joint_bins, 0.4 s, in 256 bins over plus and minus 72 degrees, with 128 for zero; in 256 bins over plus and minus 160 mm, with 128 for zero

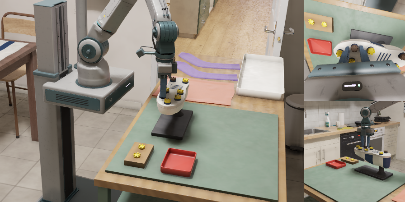R joints -7 29 -53 101 26 63 -75, 474 -263 1065, 0 -1 -100, -36 93 -1, 30. Torso joints 548. Base. Camera 940 -1707 1712, -30 86 -41, 94 35 4

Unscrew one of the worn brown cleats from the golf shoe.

117 138 108 128 142 135 201 69 128 128 128 128
